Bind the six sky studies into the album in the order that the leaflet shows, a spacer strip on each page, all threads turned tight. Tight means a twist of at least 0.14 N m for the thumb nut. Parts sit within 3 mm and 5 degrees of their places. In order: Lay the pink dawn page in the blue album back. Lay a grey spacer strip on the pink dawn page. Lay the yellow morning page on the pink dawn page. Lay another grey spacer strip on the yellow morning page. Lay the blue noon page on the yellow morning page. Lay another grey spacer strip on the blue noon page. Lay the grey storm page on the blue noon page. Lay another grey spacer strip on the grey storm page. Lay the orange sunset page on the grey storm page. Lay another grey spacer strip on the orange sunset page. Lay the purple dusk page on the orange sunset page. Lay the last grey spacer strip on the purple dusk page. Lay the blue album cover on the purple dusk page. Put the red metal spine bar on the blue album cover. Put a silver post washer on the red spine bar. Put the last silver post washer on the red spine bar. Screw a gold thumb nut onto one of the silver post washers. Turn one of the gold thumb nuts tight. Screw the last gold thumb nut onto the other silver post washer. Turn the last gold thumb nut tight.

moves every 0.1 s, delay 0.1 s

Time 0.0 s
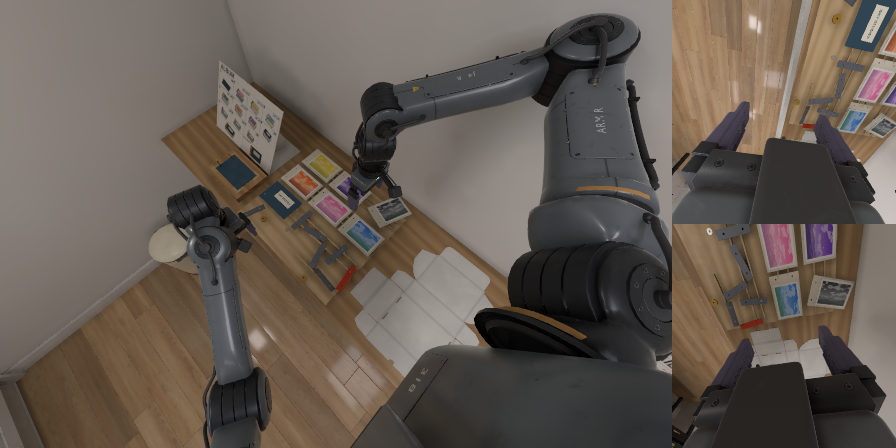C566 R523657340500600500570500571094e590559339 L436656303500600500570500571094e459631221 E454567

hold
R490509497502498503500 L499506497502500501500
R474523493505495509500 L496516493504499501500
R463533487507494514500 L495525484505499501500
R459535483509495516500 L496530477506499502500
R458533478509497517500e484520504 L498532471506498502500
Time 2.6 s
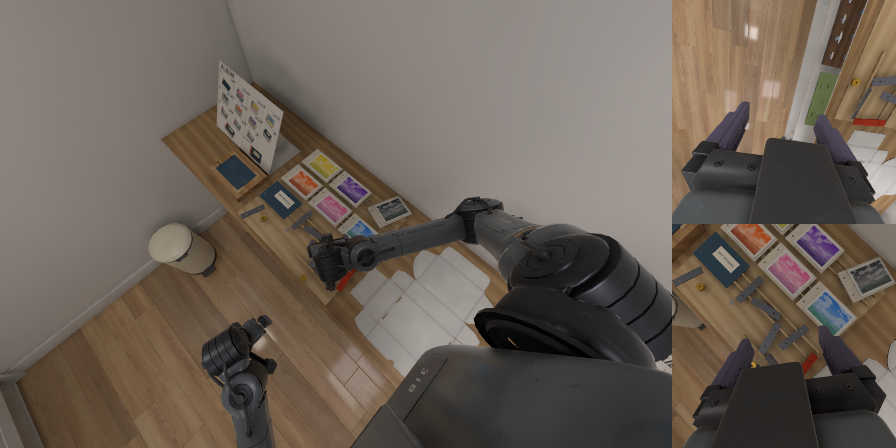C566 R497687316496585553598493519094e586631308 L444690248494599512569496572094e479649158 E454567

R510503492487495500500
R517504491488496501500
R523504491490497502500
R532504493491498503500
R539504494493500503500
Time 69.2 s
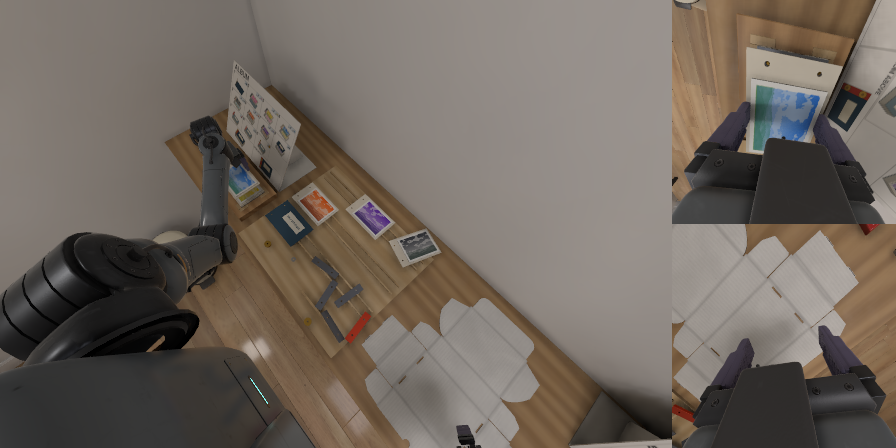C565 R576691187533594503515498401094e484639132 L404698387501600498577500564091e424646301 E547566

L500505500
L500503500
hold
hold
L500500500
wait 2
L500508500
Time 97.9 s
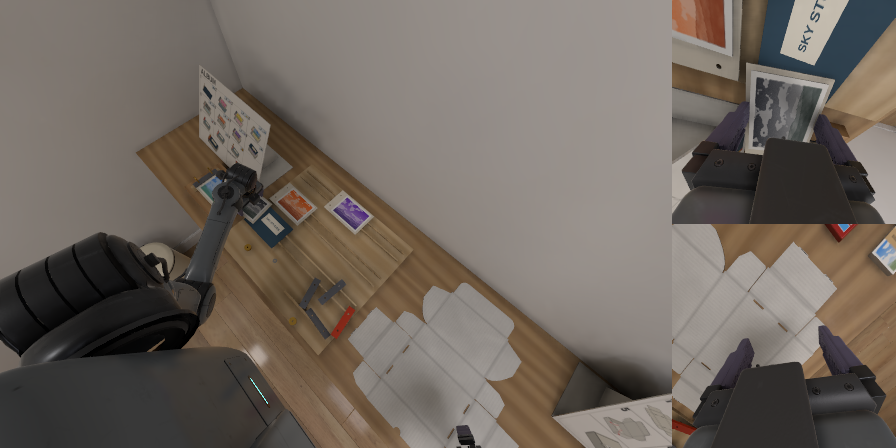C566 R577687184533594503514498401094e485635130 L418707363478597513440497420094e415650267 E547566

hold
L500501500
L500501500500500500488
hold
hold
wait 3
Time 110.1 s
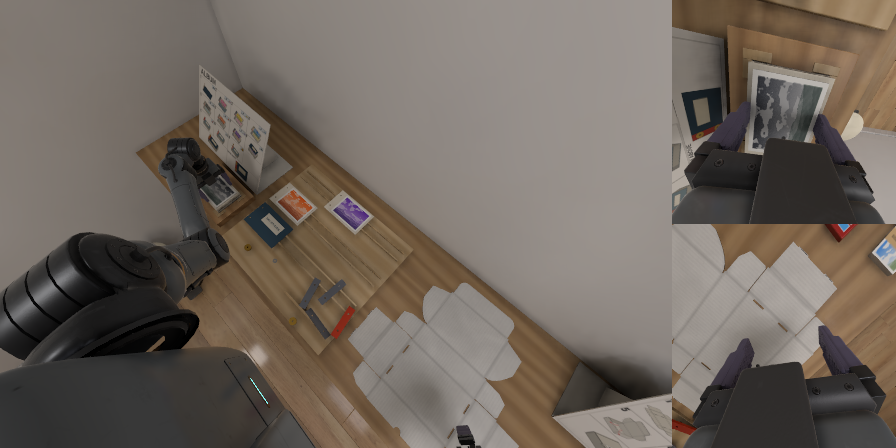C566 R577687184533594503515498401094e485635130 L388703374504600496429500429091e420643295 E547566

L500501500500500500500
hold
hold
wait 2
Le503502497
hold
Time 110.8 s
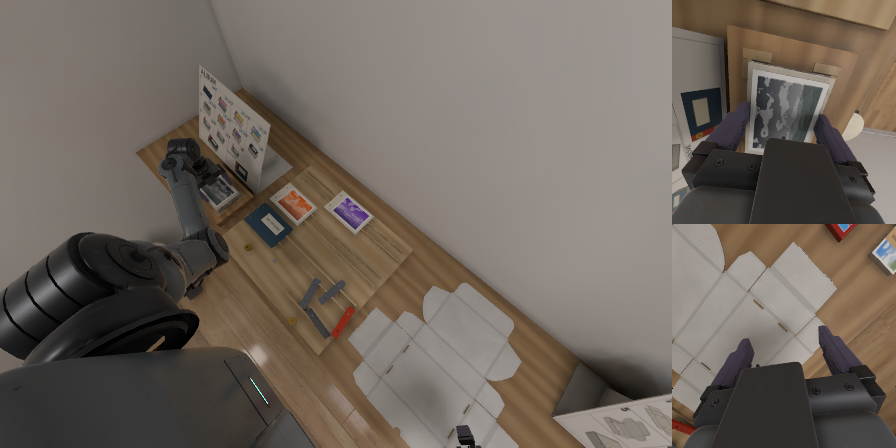C566 R577687184533594503514498401094e485635130 L388703374504600496429500429094e420643295 E547566

hold
hold
L500485500500500500460
L502471498500499500460e507503497
L509469492500495500460
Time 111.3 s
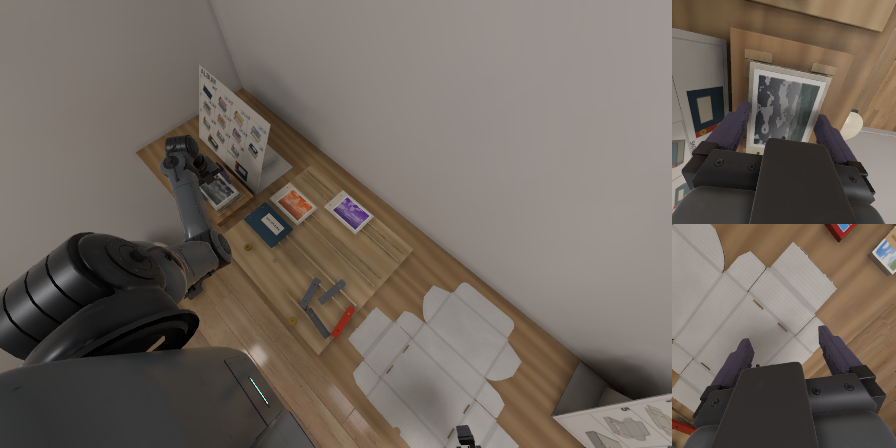C566 R577687184533594503514498401094e485635130 L388701374504600496429500429094e421644294 E547566

L519475482500491500500
L530486469500485500500
L540496459499480500460
L545503454499476501463
L546506453500474501500
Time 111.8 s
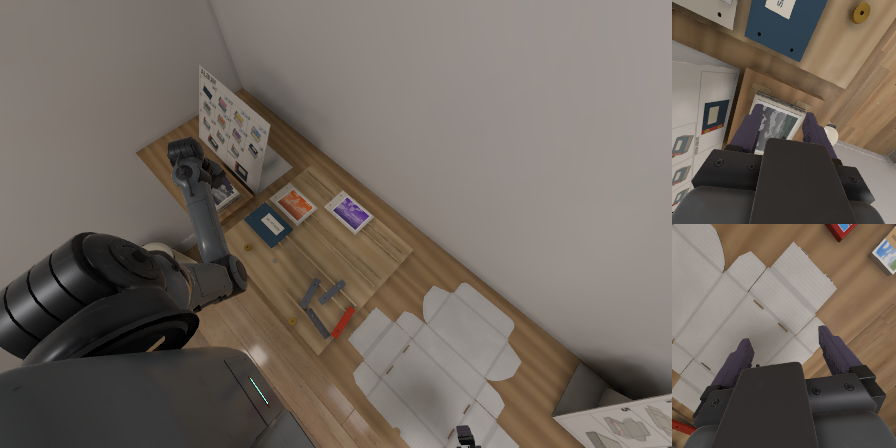C566 R577687184533594503514498401094e485635130 L403690359504600498450500413054e431650280 E547566

L546508453500472500500e509505439
L545509453500471500500
L545510453499470501500
L546511453499470500500
L545510454500470500500e475488451
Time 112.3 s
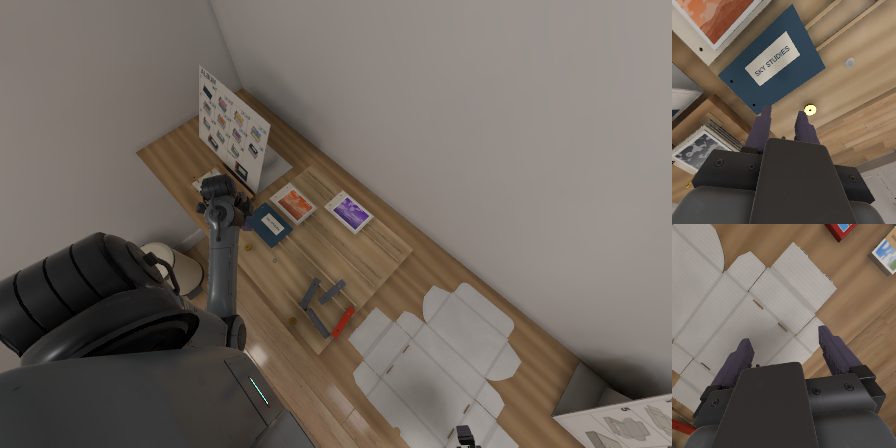C566 R577687184533594503514498401094e485635130 L425694336503600500497500400036e435652247 E547566

L545510454500469501500e461486459
L544510453499470501500e459485470
L545510453499471500500e457485483
L546510454499472499500e454487498
L545510454499473500500e455490516
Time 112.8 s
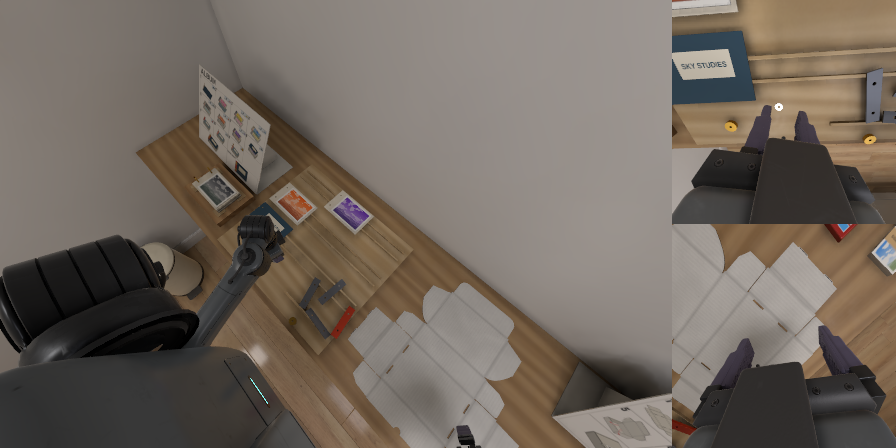C566 R577687184533594503514498401094e485635130 L450699311501600501552501414036e414644228 E547566

L545509454499474500500e460495531
L543509456499477500500e473500541
L535508464499483499500e488503538
L526506473499488499500e499504528
L517504483499492500500e503504517
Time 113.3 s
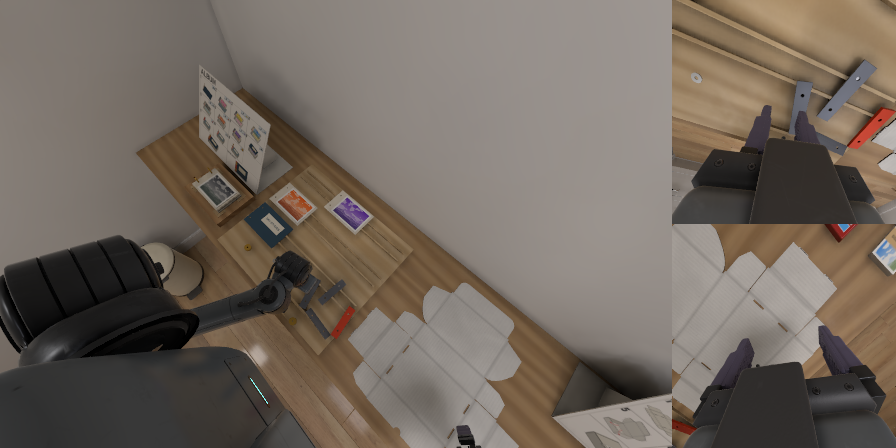C566 R577687184533594503514498401094e485635130 L473704287500600501584501445036e395642247 E547566

L510502491499496500500
L504501496
hold
L500500500500500500500
hold
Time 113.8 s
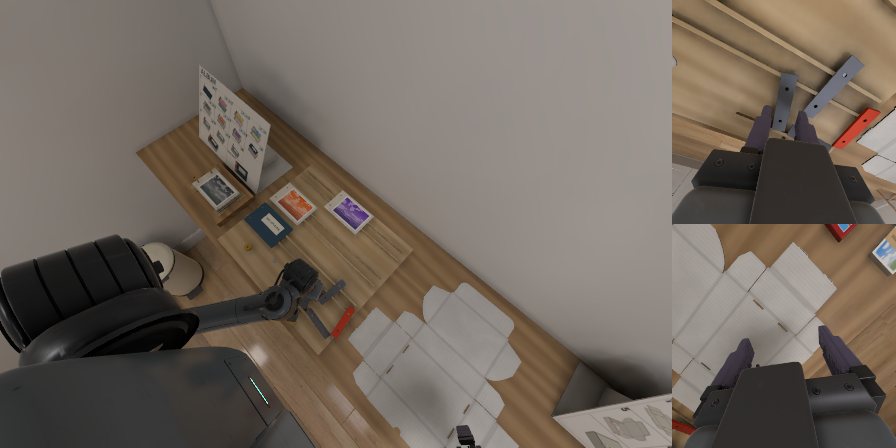C566 R577687184533594503515498401094e485635130 L478705281500600500588500452036e396643251 E547566

hold
hold
hold
L499509500
L499517500
L500516500
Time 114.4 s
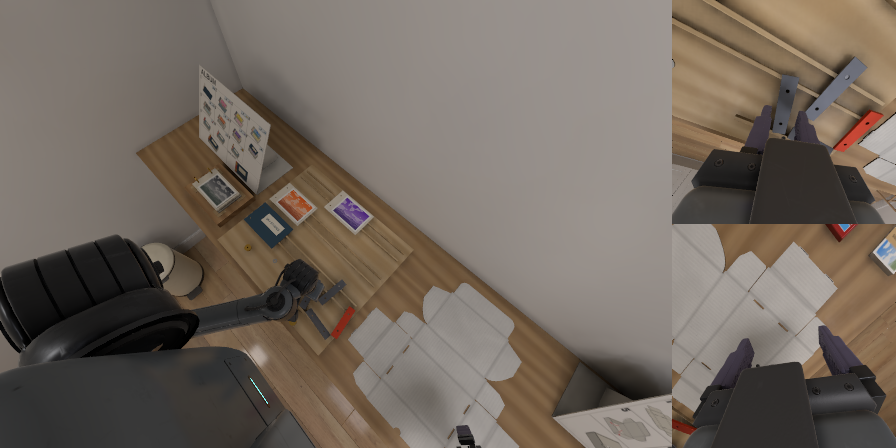C566 R578687187533594503515498401094e486635132 L478707284500600500588500452036e398643251 E547566

L500511501
L499508501
L500506500
hold
L500501500
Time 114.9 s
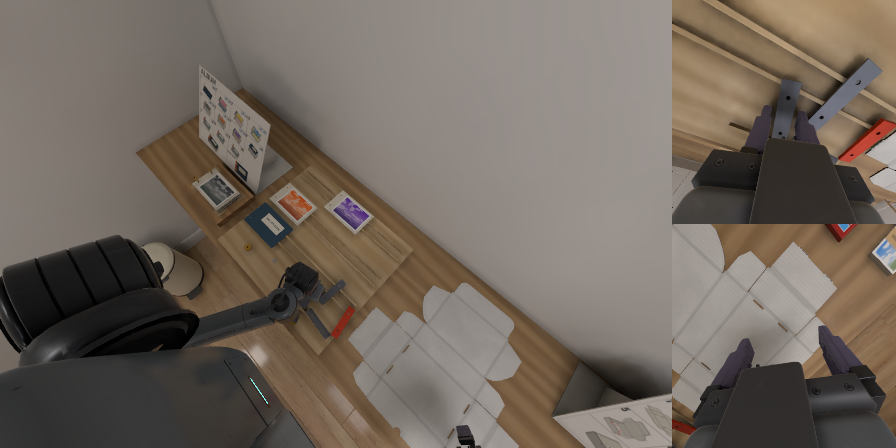C566 R577687184533594503514498401094e485635130 L478713281500600500588500452036e401643243 E547566

L500500500500500500478
L500500500
hold
hold
hold
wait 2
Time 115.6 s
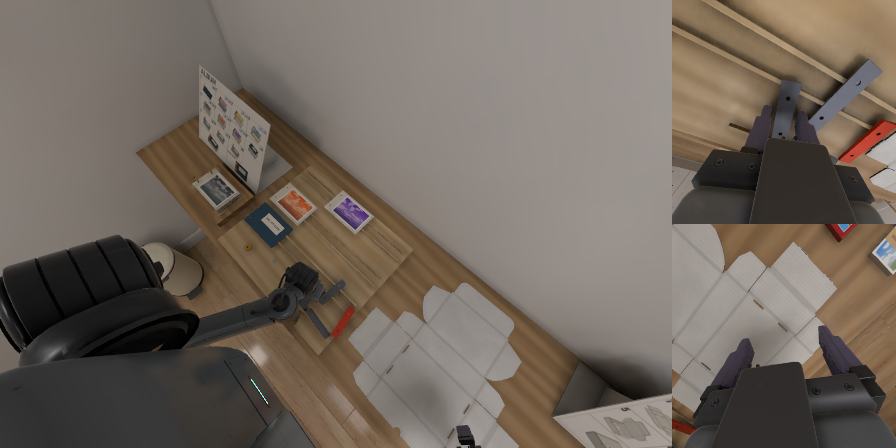C566 R577687184533594503515498401094e485635130 L478713281500600500588500452036e401644243 E547566

hold
hold
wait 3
L500492500
L499483501
L493475507500501500500
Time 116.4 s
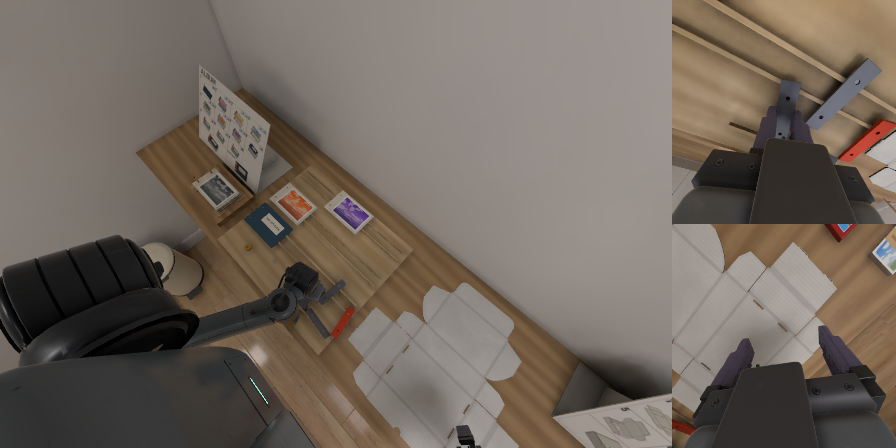C566 R577687184533594503514498401094e485635130 L478712281500600500588500452023e400643244 E547566

L486472515500502500500
L474479527500502500500
L464488537500502500500
L458493543500503501500e518501467
L455495546502503501500e524505478
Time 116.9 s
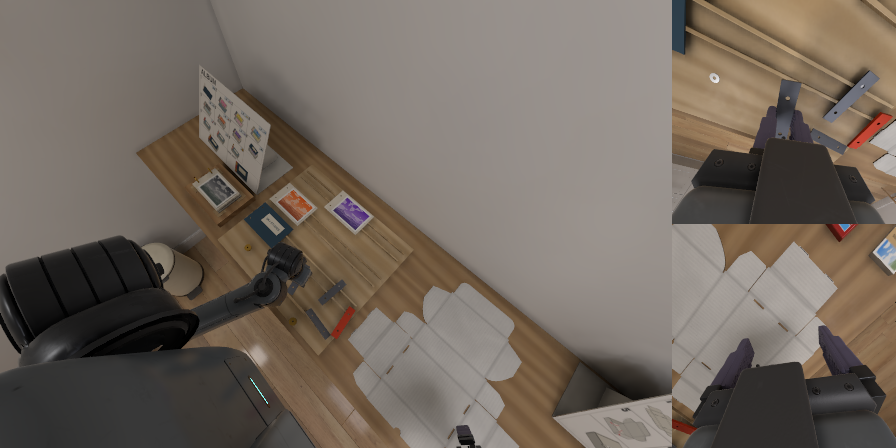C566 R577687184533594503515498401094e485635130 L467700293501600500586499449023e397641240 E547566

L454494549504504501500e526506486
L454494548506504502500
L454494548507504503500
L454494548506504504500
L454494548503504504500
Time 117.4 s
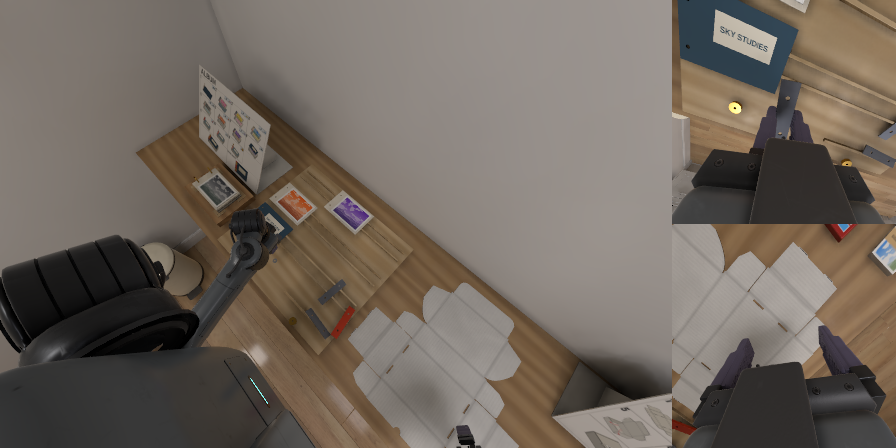C566 R577687184533594503514498401094e485635130 L442697318499600507582504444023e413645233 E547566

L455494548499504502500
L456494547496504501500
L456494546495504500500
L455493546495504498500
L456493545496504498500
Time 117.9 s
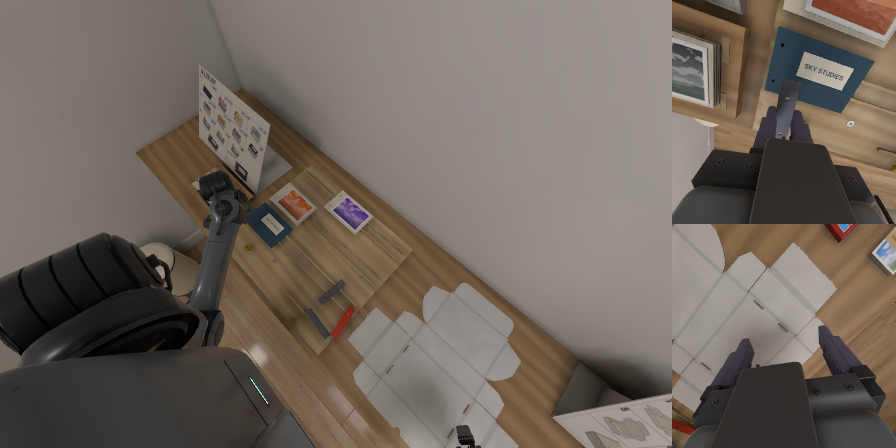C566 R577687184533594503515498401094e484635130 L420694341497600505578505438023e422651255 E547566

L456493546498504499500
L455494546499504500500
L455496546500503500500
L455497546501503501500
L456498546501503501500
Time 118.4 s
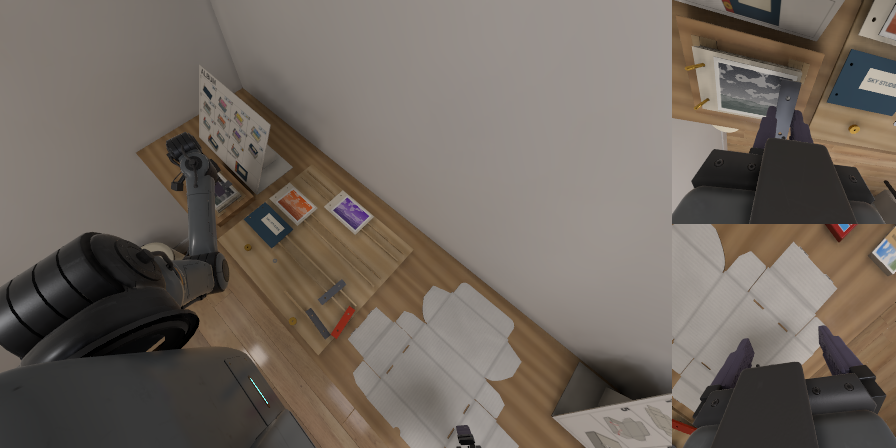C566 R577687184533594503515498401094e485635130 L393690369501600499573499432023e420647286 E547566

L458500543501503501500
L467505534
L477510523
L488512513
L495510506
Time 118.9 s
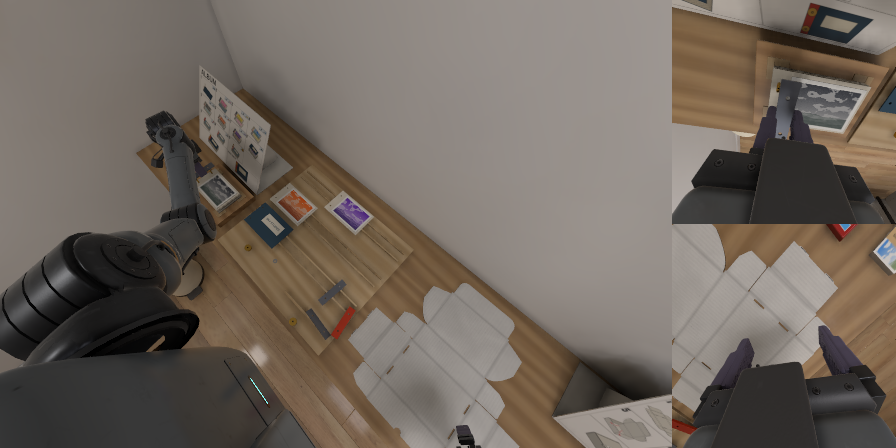C566 R577687185533594503515499401094e485635130 L375691388500600499570499429023e413633309 E547566

L498508502
L499507501
hold
L500501500
hold
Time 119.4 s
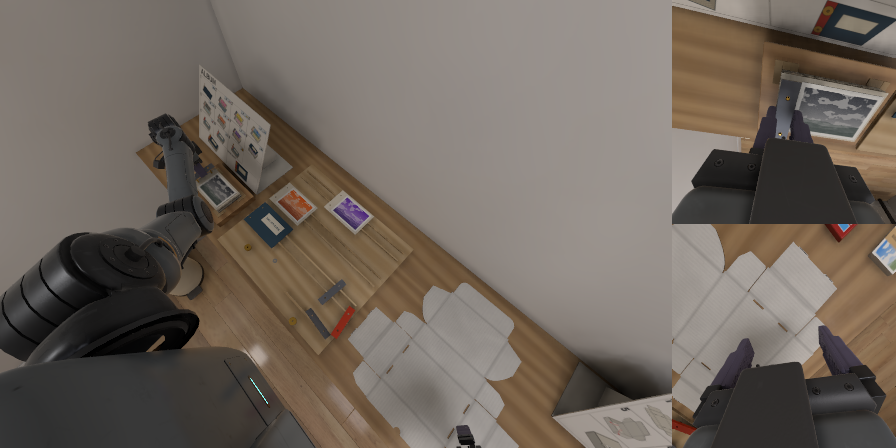C566 R577687184533594503514498401094e485635130 L372696391500600500570500429023e413631311 E547566

hold
hold
L500509500
L500517500
L500517500
L500512500500500500510
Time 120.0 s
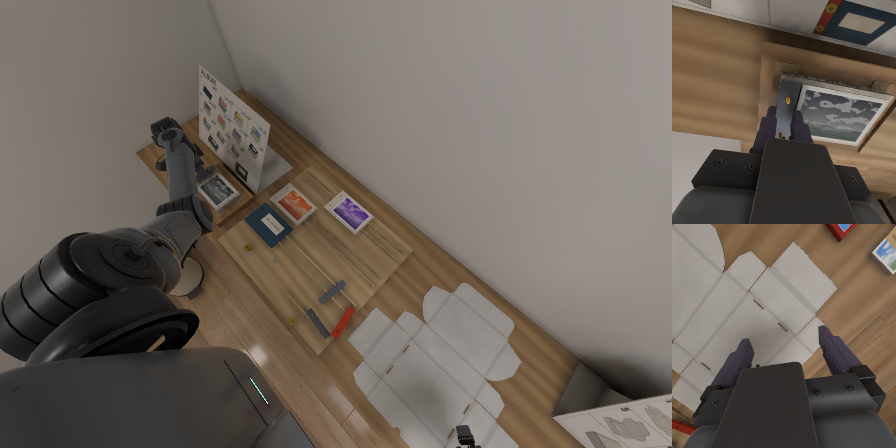C566 R577687184533594503515498401094e485635130 L372700391500600500570500429023e413631311 E547566

L500506500500500500507
hold
hold
hold
hold
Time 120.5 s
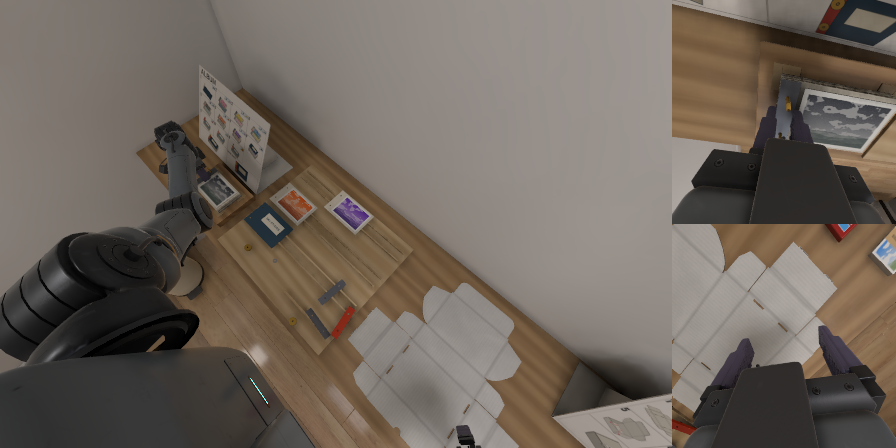C566 R577687184533594503514498401094e485635130 L372703391500600500570500429030e412630312 E547566

hold
hold
L501487499500500500540
L502473498500500500540
L509470495500504500540
L520474488500509500540
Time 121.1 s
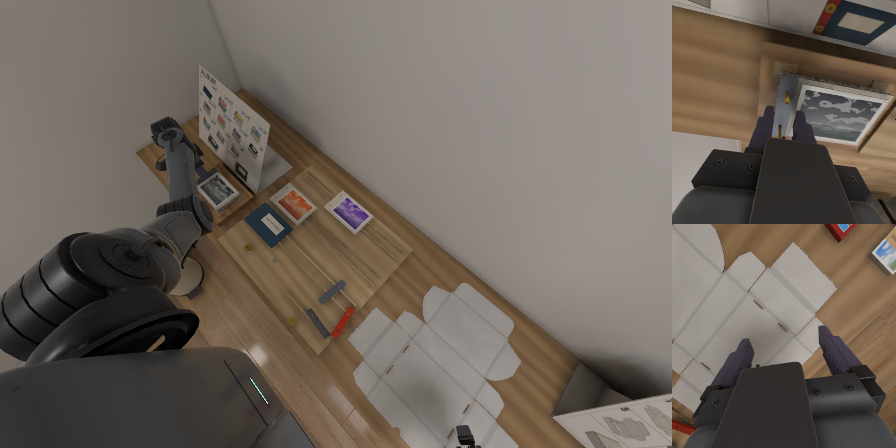C566 R577687184533594503514498401094e485635130 L372697390500600500570500429030e413631311 E547566

L534486478500515500540
L546497470500521500536
L550503463499525500500
L547505459499526499500e519523454
L543507454499528499500
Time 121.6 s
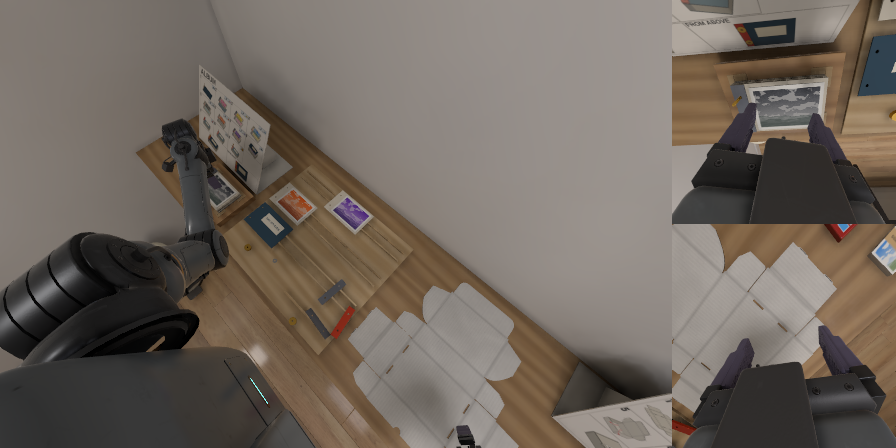C566 R577687184533594503514498401094e485635130 L391690378499600500545501410082e421644292 E547566

L540509452499530499500
L538510454500529500500
L539510463500527500500
L544511483499526499500
L550511503499526499500
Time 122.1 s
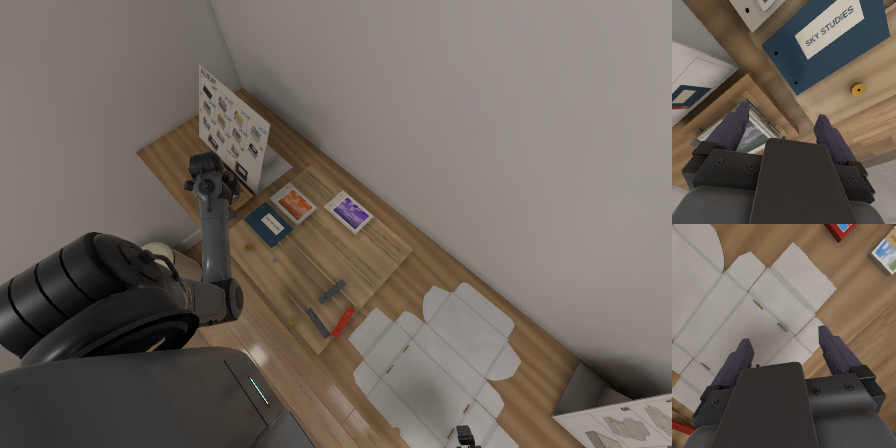C566 R577687184533594503514498401094e485635130 L411694355499600501498501400094e431652265 E547566

L556511515500527500500
L558511518500527500500
L557511517500525499500
L554511517500523499500
L544509514500517499500
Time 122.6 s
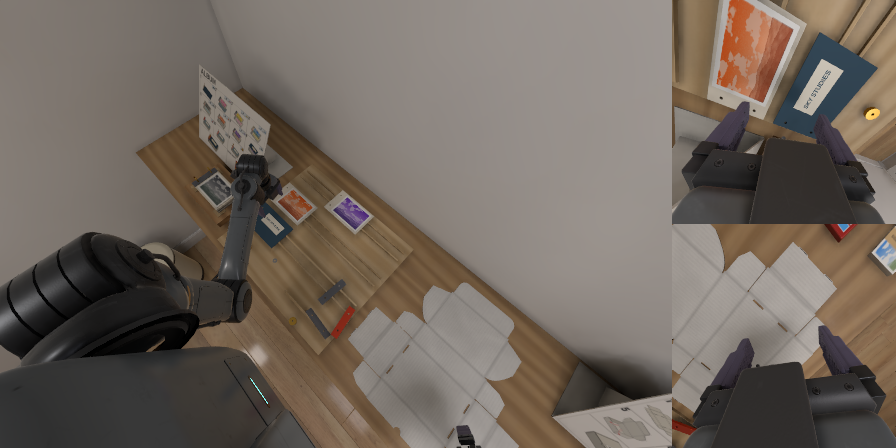C566 R577687184533594503514498401094e485635130 L443701359500600500445500416094e436652269 E547566

L532506511500512500500
L520504507500507500500
L511502504500504499500
L505501501
hold
